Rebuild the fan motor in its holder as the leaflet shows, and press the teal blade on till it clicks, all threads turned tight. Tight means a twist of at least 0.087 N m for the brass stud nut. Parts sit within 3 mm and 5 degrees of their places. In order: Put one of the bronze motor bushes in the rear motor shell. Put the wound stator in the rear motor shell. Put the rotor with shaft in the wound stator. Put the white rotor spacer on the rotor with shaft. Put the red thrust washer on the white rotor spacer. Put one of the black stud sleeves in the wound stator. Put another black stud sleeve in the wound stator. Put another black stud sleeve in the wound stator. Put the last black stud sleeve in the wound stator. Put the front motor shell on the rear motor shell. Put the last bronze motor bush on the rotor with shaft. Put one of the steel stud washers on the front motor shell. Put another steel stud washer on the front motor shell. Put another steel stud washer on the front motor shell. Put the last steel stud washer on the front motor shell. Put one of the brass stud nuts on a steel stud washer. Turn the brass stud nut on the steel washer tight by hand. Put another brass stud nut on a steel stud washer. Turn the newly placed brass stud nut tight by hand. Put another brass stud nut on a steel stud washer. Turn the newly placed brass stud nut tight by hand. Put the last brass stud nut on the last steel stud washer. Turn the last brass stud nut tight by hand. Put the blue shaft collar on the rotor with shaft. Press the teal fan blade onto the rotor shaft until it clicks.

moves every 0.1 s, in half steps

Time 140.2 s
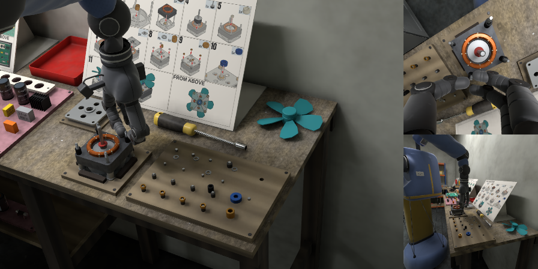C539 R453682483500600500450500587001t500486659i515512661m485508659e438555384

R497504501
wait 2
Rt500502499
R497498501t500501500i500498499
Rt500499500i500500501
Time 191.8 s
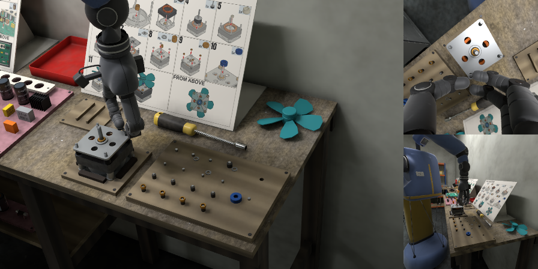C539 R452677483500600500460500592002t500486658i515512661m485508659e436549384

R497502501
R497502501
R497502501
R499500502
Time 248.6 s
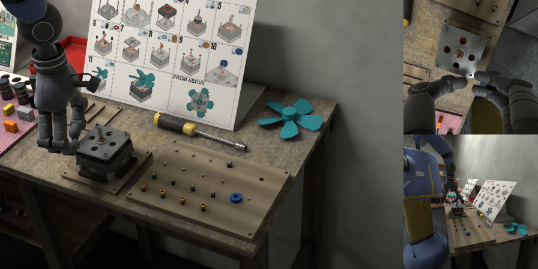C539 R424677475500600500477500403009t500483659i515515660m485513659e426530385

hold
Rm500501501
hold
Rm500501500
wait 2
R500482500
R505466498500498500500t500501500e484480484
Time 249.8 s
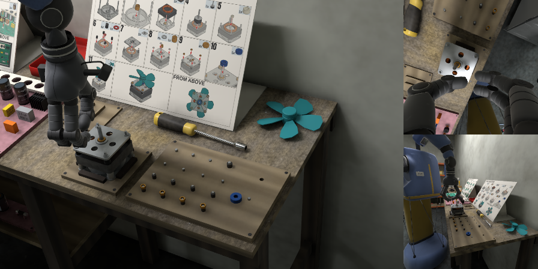C539 R431669470500600500482500402012t500482659i515516660m485516660e421525377

R587498449500484500500e494510460
R581510451498484499500e509534459
R569524458498486499500e524558456
R555538466498490499500e528558470
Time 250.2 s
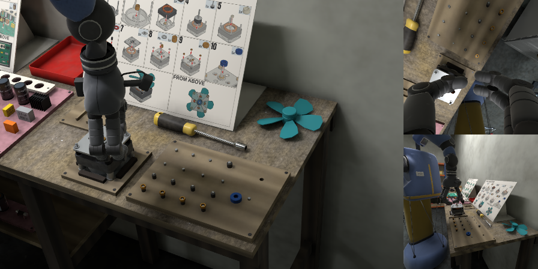C539 R450670459499600500494500400012t500482659i515516660m485516660e422531367

R537546477498494499500e529560480
R519546490499496497500e529564480
R509538496e523552487
R501528498499498497500e515532494
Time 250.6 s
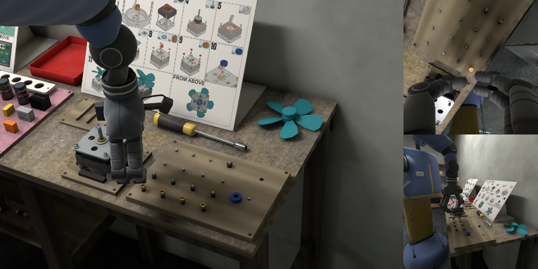C539 R458681455499600500499500400012t500482659i515516660m485516660e428543363

R497518501e509520500
R496512503e508516502
R498508504500500500500e506510501
R499506502
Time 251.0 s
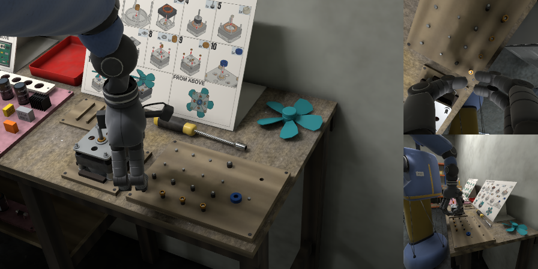C539 R458684455500600500500500400012t500482659i515516660m485516660e429545364

hold
R497502501
hold
hold
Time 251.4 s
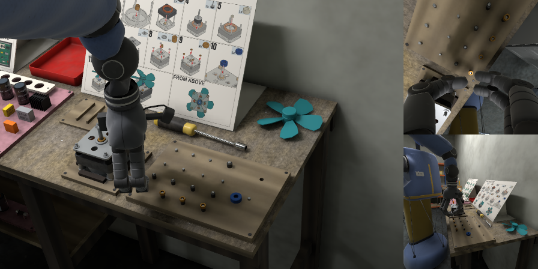C539 R458685454500600500500500400012t500482659i515516660m485516660e429546364

hold
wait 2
R499508502
R499516502
R497518501
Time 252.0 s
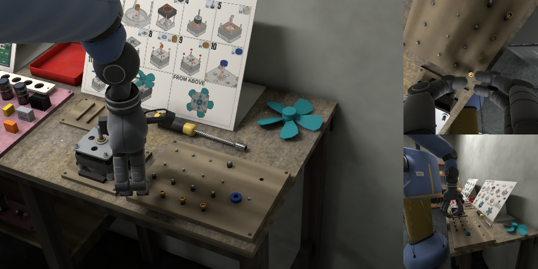C539 R458688455500600500500500400012t500482659i515516660m485516660e430547364

R497512501
R499508502
R498504504
R496502503
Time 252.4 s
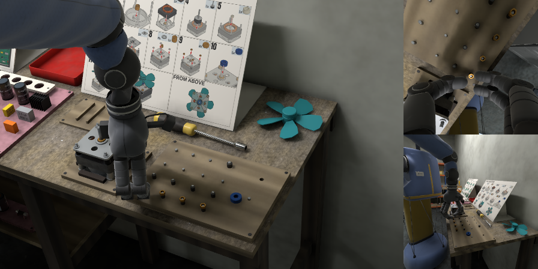C539 R458690455500600500500500400012t500482659i515516660m485516660e431549365

R497502501
hold
hold
Rt500504500i500495500m500496500
Rt500505500m500495500
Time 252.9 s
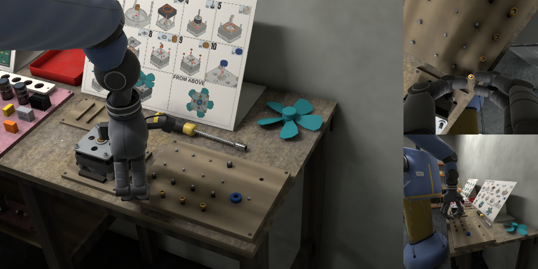C539 R458691455500600500500500400010t500483659i515516660m485516660e431549365

Ri500495500
Rt500504500i500495500m500495500
Rt500501500i500498500m500495500
Rt500499499i500499499m500495500
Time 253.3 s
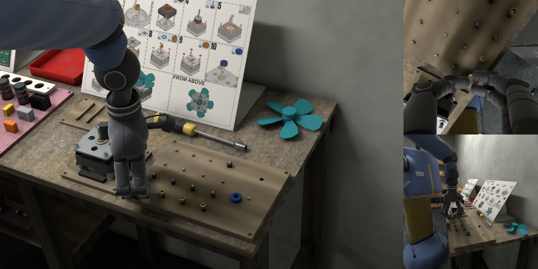C539 R458690455500600500500500400001t500487659i515512661m485510660e431549365

Rt500501498i500497498m500500499
Rt500502498
hold
Rt500503499i500497499m500501500
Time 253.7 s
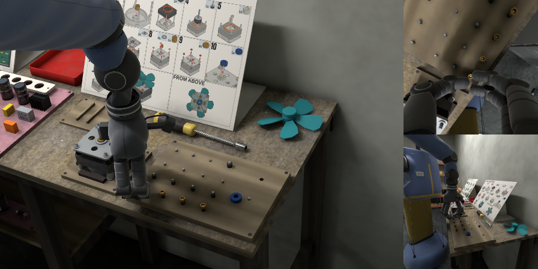C539 R458691455500600500500500400001t500486658i515511661m485509659e431549365

Rm500499500
Rm500499500
hold
R499496502
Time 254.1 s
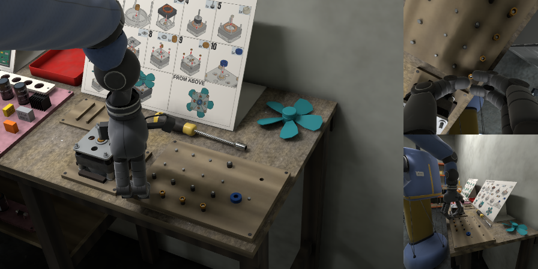C539 R458691455500600500500500400001t500487659i515512661m485509659e431549365

R499488502
R499478502
R496464503
R494450506500502500500
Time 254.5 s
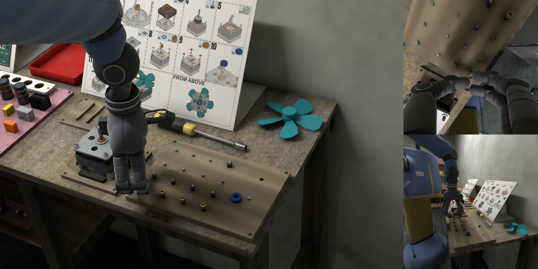C539 R458688455500600500500500400001t500487659i515512661m485509659e430547364

R488430518500504500500e480460503
R478418531500506500500i500496497e479452514
R463424551498512499500
R451442569498516499500
